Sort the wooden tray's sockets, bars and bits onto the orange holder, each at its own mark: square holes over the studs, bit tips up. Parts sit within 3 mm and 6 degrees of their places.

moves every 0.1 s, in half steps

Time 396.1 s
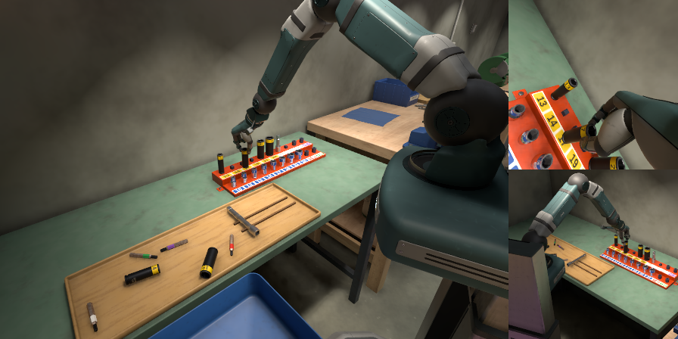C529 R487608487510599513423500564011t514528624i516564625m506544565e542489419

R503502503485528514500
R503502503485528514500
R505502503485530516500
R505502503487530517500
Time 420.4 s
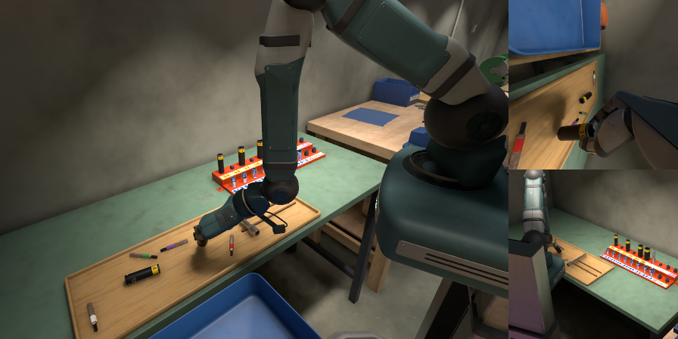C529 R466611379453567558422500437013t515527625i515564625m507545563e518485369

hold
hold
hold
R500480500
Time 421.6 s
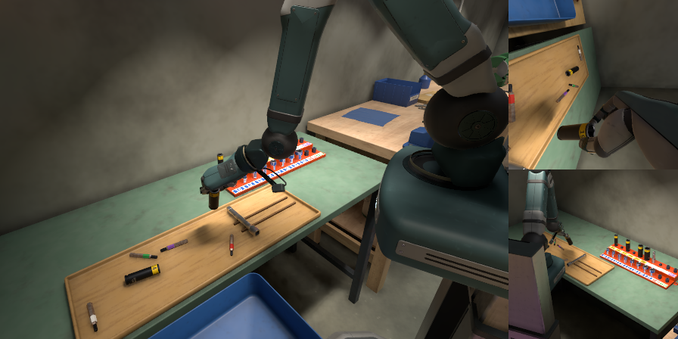C529 R471594401471575560409497459013t515527625i515564625m507545563e535469377

R517476586489528496500
R519476594489530496500
R521476602487534499500
R522474606485536499500
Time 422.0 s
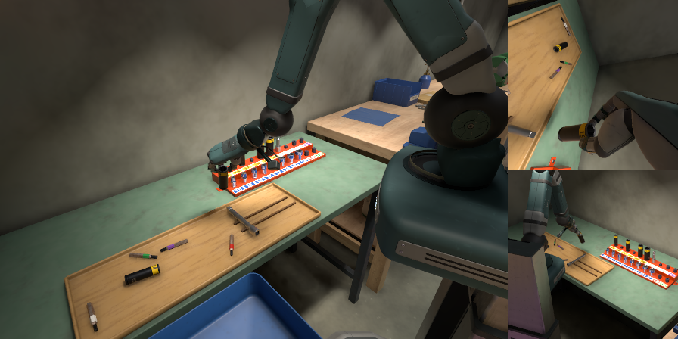C529 R476590420485581557402495481013t515527625i515564625m507545563e542466383

R522474608485534499500
R524474609488534501500
R524474609488534501500
R524472609488534501500
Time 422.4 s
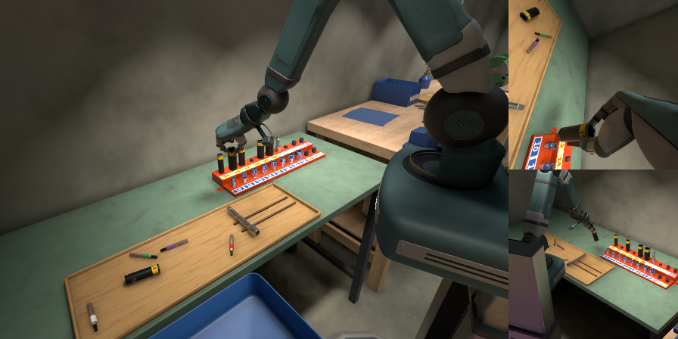C529 R480585442499587550400495506013t515527625i515564625m507545563e548464389

R525472611488532501500
R527472611488532501500
R526474609488532503500
R526476609488532503500
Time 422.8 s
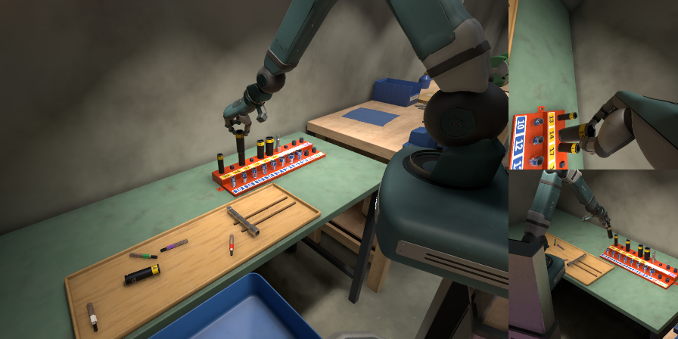C529 R486579464508591540405495530013t514527625i515564625m507545563e552465396

R524478609488530503500t501511497i502490498
R524486609488530503500
R526502607489528505500
R524528599491526504500
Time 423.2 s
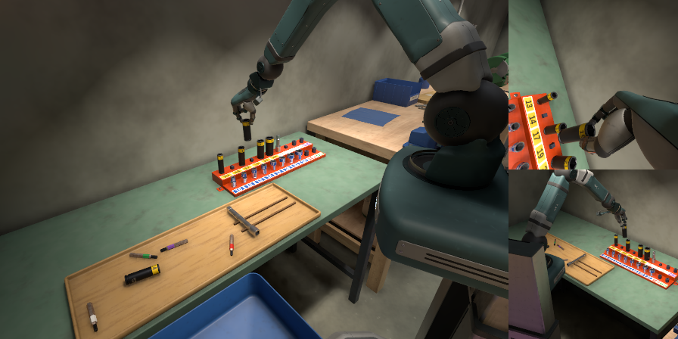C529 R491579486513595529413497550012t515528624i516565626m507545563e552470405

R522554587491522504500
R516574562494516501500
R511584539498510500500
R506576517500504502500
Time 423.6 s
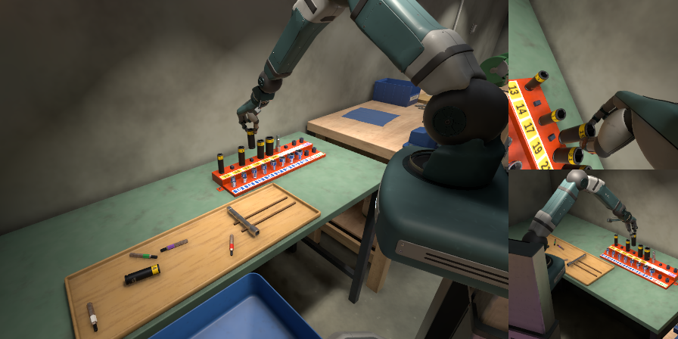C529 R493594498515596523419498559012t515528624i516565626m507545563e549482417

R503564505
R502544502
R500526500
R500510498
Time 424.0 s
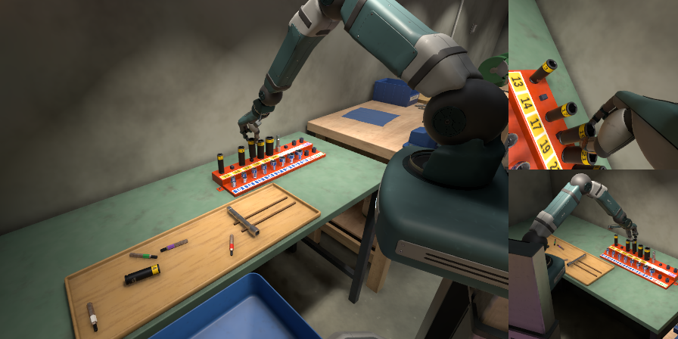C529 R494603499514596523419498559012t515528624i516565626m507545563e546488421

R500502498
hold
hold
hold
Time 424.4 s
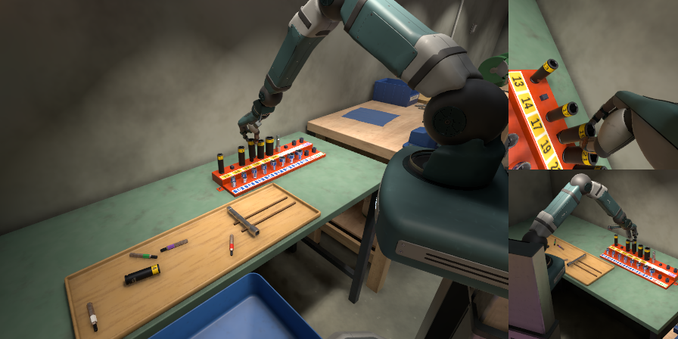C529 R494603498514596524419498559012t515528624i516565626m507545563e546489421

R500498500
hold
Rt502510498i501489497
hold
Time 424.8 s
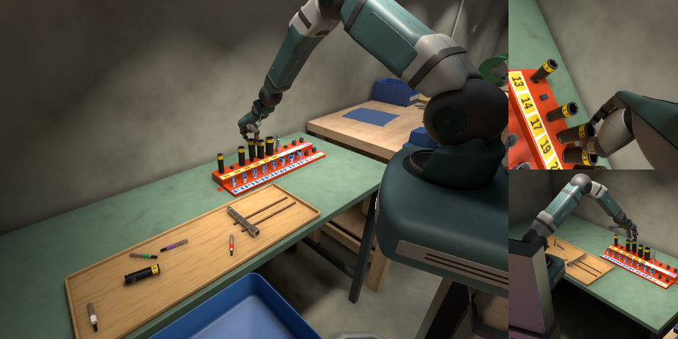C529 R494603498514596524419498559012t515527624i516565626m507545563e546489421

hold
R510498488501502504500
R519500475501506506500
R521506475501504506500
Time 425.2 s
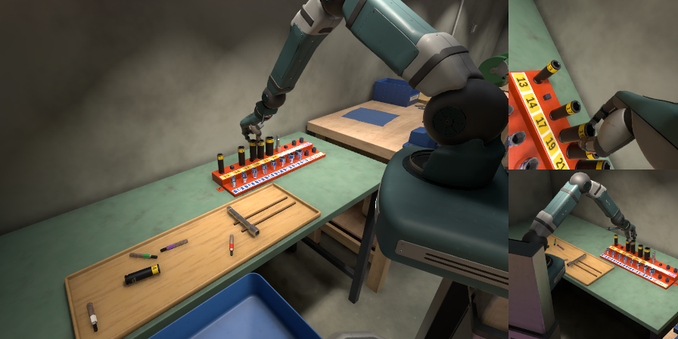C529 R496603495512596524421495561013t516527625i515565626m507545563e547487420

R513514483503502503500
R505518493
R502518498
R502512500
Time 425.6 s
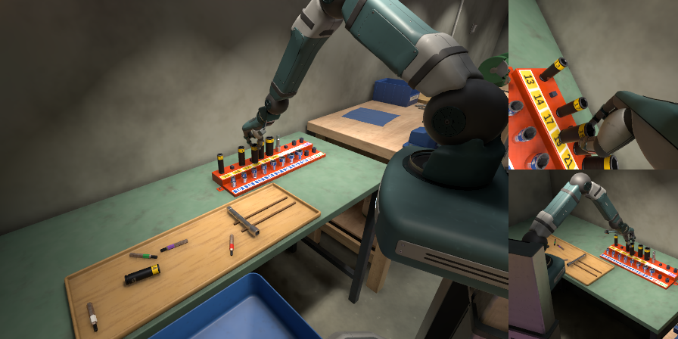C529 R497607494511596525421493561013t516527625i515565626m507545563e547487421

R502506500
R500502500
hold
hold
R500500500t500508498i501492498
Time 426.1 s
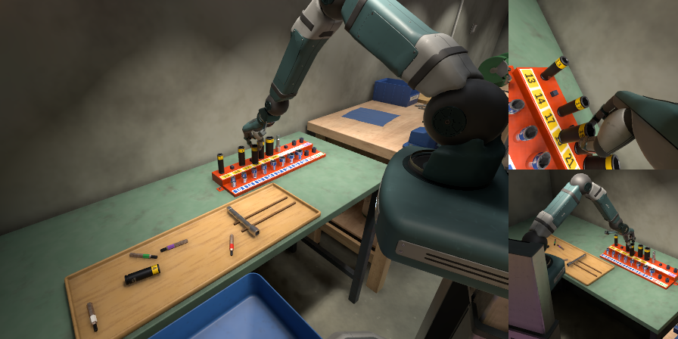C529 R497607494511596525421494561013t516527624i515565626m507545563e547488421

Rt500503499i500497499
Rt500499500i500501500
Rt500497500i500503500
Rt500495500i500505500
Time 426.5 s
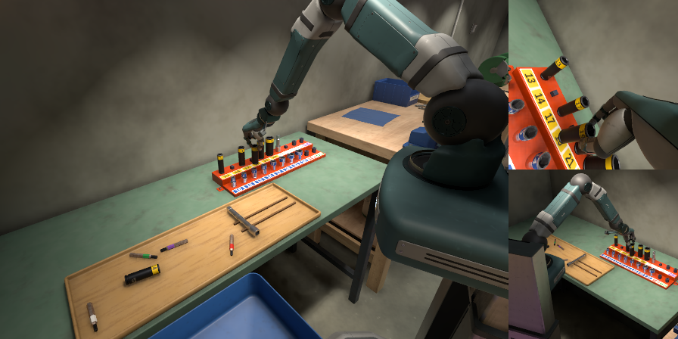C529 R497608494511596525421494561016t515525624i515567626m507545563e547488421

Rt500493500i500508500m500499505
Rt500496500m500500506
Ri500503500m500500506
Rm500500506
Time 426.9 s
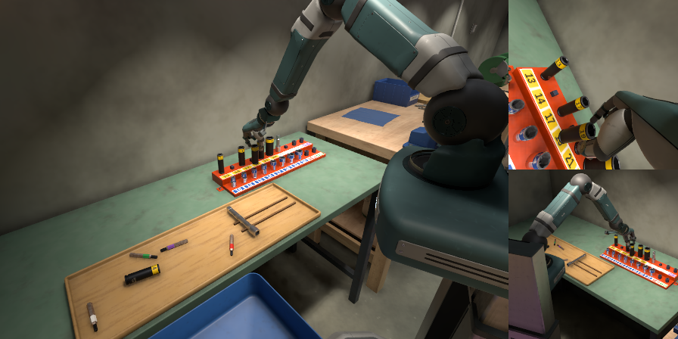C529 R497608494511596525421494561024t515520624i515574626m507544569e547488421

Rm500499505
hold
hold
R500500500498502500500m500500501
R498498498491502498500
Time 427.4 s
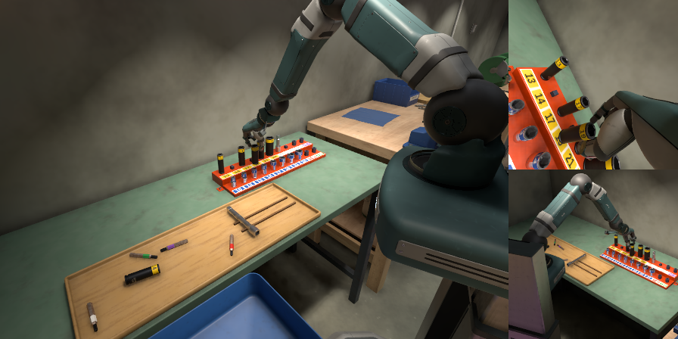C529 R497608494511596525421494561024t515520624i515574626m507543574e547488421

R496498499487504495500
R498498500484512502500
R500498502485520507500
R500498502491514506500
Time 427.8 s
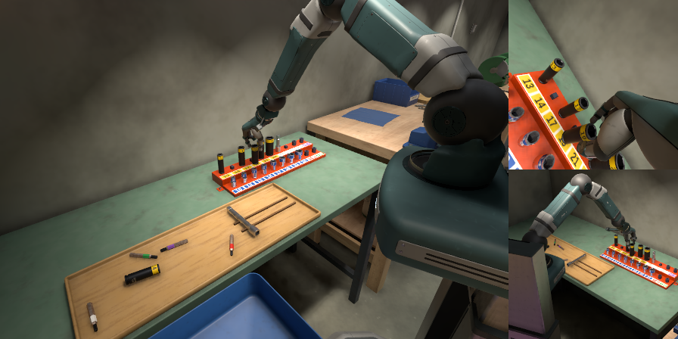C529 R497607493512598513426500568024t515520624i515574626m507543574e547489422

R500498500497506503500i500499500
R500500500
hold
hold
Rt500505500i500494500
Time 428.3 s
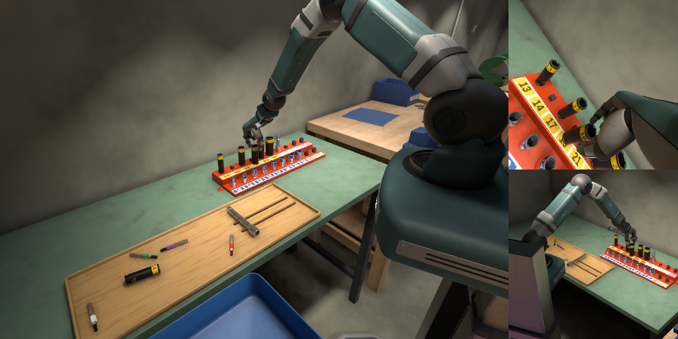C529 R497607494511599511428500570023t515520624i515573626m507543574e547489422

hold
Rt500505500i500494500
Rt500504500i500494500
Rt500504500i500494500
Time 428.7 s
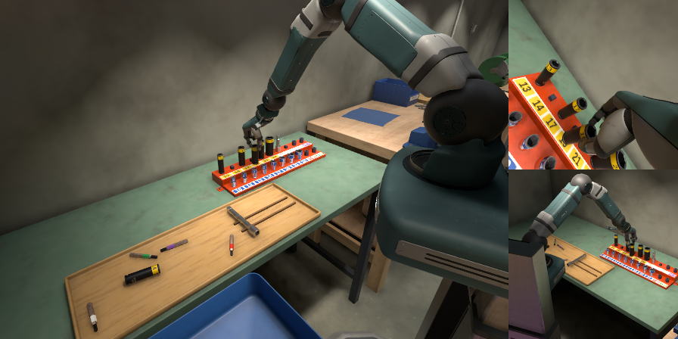C529 R497607494511599511428500570015t515526624i515567626m507543574e547489422

Rt500504500i500499500
Rt500503499i501495498
Rt500506498i501491497m500500497
Ri501491498
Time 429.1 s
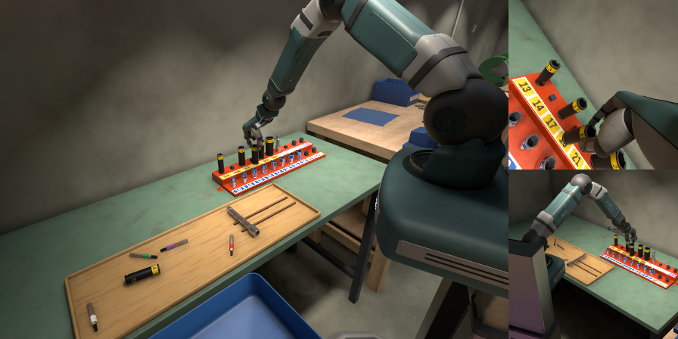C529 R497607494511599511428500570013t515526624i515565625m507544574e547489422

Rm500500497
Ri501493499m500500497
Rm500500497
hold
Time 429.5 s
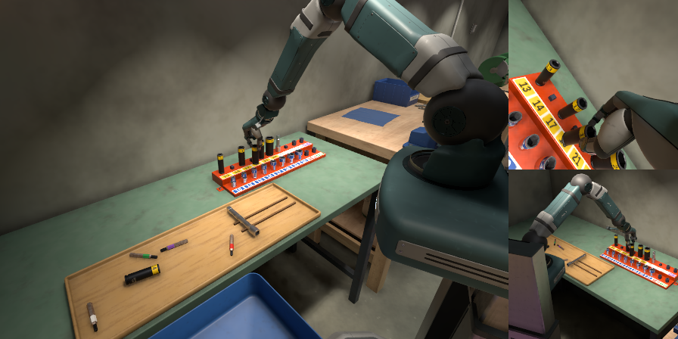C529 R497607494511599511428500570013t515526624i515564626m507544569e547489422

R500500500503494497500m500500497
R498502498508486492500
R497504497512480489500
R499504496514478489500m500501498
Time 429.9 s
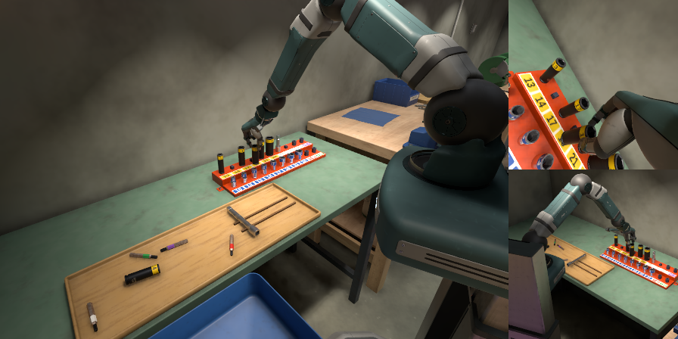C529 R497607494514597518422500563013t515526624i515564626m507544567e546489421

R499504496514478489500
R499504496514478489500
R499504496516478490500
R499504496516480490500
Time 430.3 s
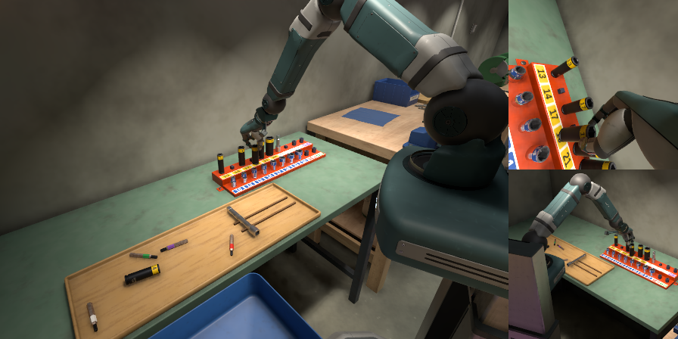C529 R496608493518594531413500550013t515526624i515564626m507545565e546488421

R499504496513484493500
R500506498
hold
hold
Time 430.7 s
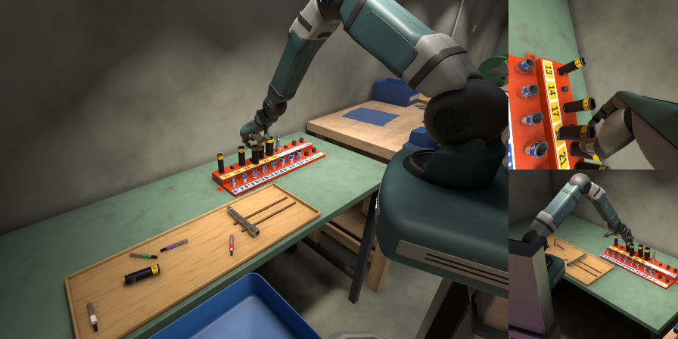C529 R496608493518591537410500544013t515526624i515564626m507545565e545488421

hold
R502486498t501510498i501490497
R502472498t502511498i502489497m500500499
R498468502t501512498m500500498
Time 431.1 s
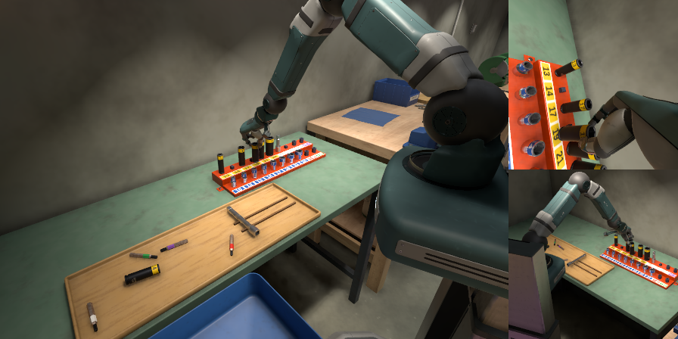C529 R497604493518591537410500544013t516526624i516564626m507545564e546486419

R497474505498502500500
R489488515496504501500
R484498522495506503500
R484504522495506503500
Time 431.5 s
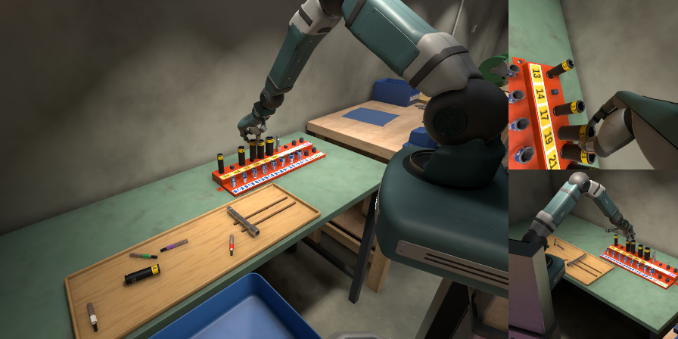C529 R495603495518592534411500546013t516527625i516564626m507545563e546487420

R485502518497504503500
R492500510
hold
hold
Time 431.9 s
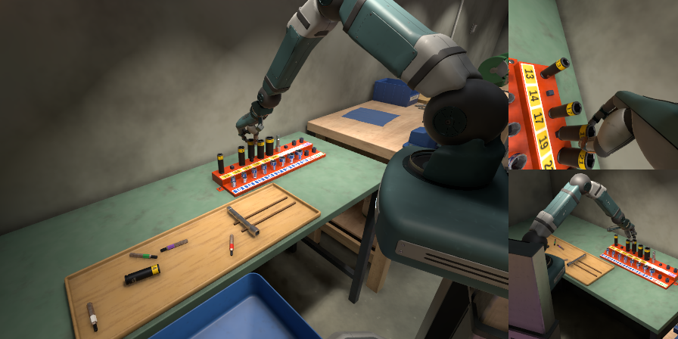C529 R493603498518593533412500548013t516527625i516564626m507545563e545489421

hold
hold
hold
hold
R502500500t501510497
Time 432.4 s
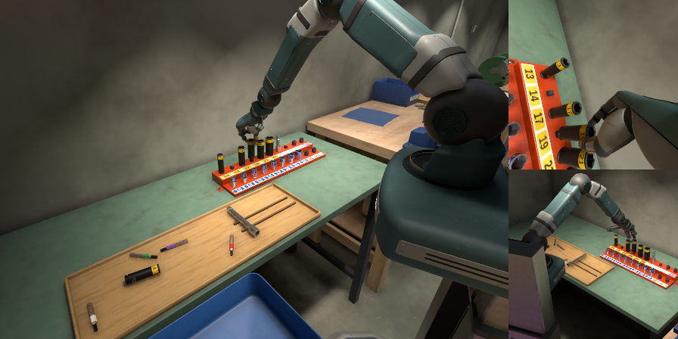C529 R493603498518593533412500548013t516527625i516564626m507545563e545489421

R502502502500502500500i501490497
R502504502t501509498
R500504500t500509498i500491497
R500506500500500500500
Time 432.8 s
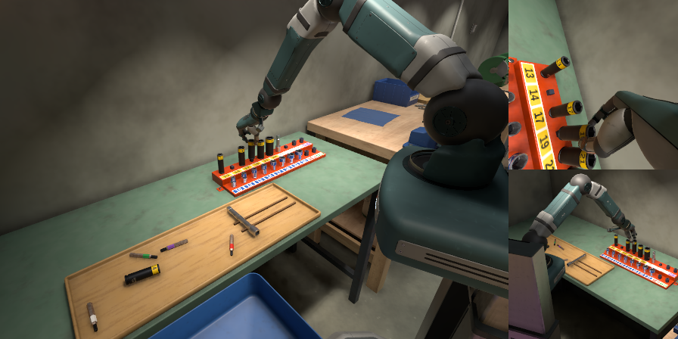C529 R493604498518593532412500548013t516526624i515564626m507545563e545489421

R500508500t500509498i501492498
R502508498
R501508494
hold
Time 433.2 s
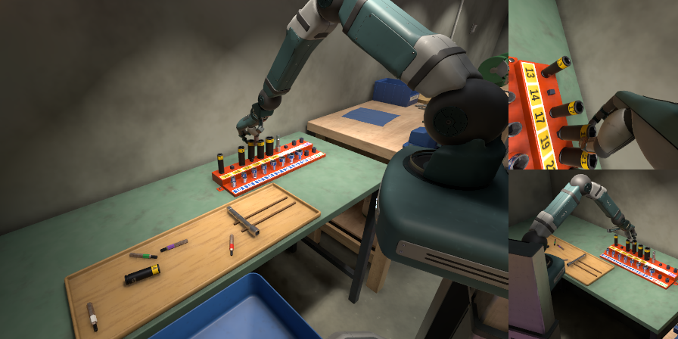C529 R493605498517593533412499548013t515527624i515564626m507545563e545490421

Rt501508499
hold
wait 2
R503498497
R505492495t501507498i501492498
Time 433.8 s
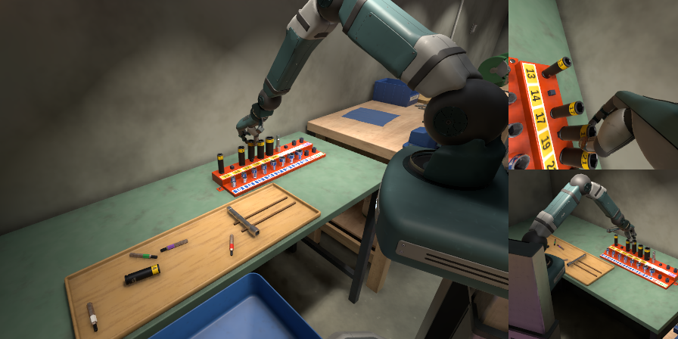C529 R493604497517593533412500548013t516527625i515564626m507545563e545489421

R511492485502498498500m500500501
R516496478503496497500t500507498
R516506478i501493498
R511514485502498498500
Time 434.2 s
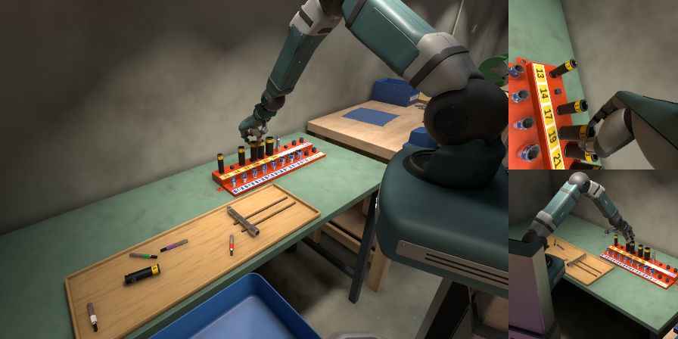C529 R496604494518592534411500546013t516526624i515564626m507545564e546487420

R505516495
R502516498498502500500
R500512502493510506500
R501508504486520509500
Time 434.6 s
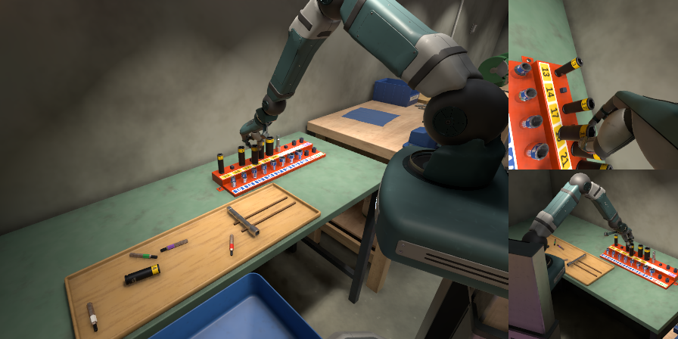C529 R496608493518593532412500548013t516527624i515564625m507545564e546488421

R501504504482526512500
R501502506480528513500m500500501
R503502505482528512500
R503502503485528514500
